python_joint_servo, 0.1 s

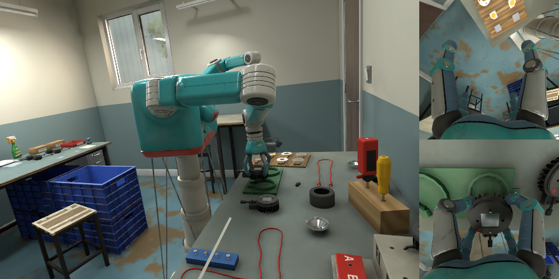R joints 87 34 -100 119 -103 66 68, 315 -90 79, 0 -1 -100, -81 -58 0, 69, tips 0 -40 123, 42 0 123, 0 43 123, -40 0 123. L joints 78 104 -62 128 -68 91 -47, 314 395 319, -1 0 -100, 0 -100 0, 126, tips 0 73 123, 73 0 123, 0 -73 123, -73 0 123. Torso joints 506. Base. Camera 366 -1066 453, -22 95 -23, 97 20 -13
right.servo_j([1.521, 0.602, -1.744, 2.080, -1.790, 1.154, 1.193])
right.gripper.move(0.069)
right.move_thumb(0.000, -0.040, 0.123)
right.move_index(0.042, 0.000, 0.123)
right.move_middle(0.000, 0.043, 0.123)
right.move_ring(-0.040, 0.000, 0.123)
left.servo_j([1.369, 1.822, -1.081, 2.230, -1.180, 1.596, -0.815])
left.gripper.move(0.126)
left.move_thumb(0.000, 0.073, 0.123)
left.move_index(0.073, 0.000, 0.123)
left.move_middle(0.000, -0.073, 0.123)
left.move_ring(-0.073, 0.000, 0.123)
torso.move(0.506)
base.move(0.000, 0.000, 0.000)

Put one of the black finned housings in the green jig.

right.servo_j([1.518, 0.602, -1.745, 2.069, -1.788, 1.152, 1.182])
right.gripper.move(0.054)
right.move_thumb(0.000, -0.011, 0.113)
right.move_index(-0.001, 0.002, 0.105)
right.move_middle(0.004, 0.001, 0.106)
right.move_ring(-0.001, 0.002, 0.107)
